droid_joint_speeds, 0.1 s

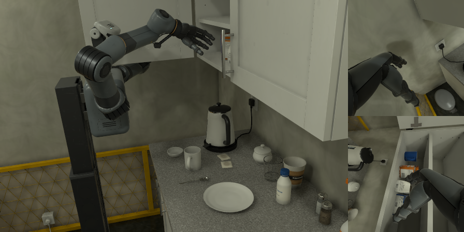R joints 27 133 24 132 109 -47 -4, 469 -165 573, 69 -35 -63, 51 85 9, 96, tips 17 -13 122, 29 106 123, 6 107 125, -18 107 121. L joints 58 72 -9 91 70 -101 19, 599 419 470, 0 0 -100, -100 0 0, 96, tips 17 13 122, 29 -106 124, 6 -107 125, -18 -107 121. Torso joints 767. Camera 112 -1412 783, 16 92 -36, 98 -19 -7

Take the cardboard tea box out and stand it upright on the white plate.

[-0.44, 0.01, 0.12, -0.07, -0.11, 0.54, -0.54, 0.00, 0.000, 0.000, 0.000, 0.000, 0.000, 0.000, 0.000, 0.000, 0.000, 0.000, 0.000, 0.000, 0.01, -0.01, -0.01, -0.02, -0.01, 0.01, -0.01, 0.00, 0.000, 0.000, 0.000, 0.000, 0.000, 0.000, 0.000, 0.000, 0.000, 0.000, 0.000, 0.000, 0.000]
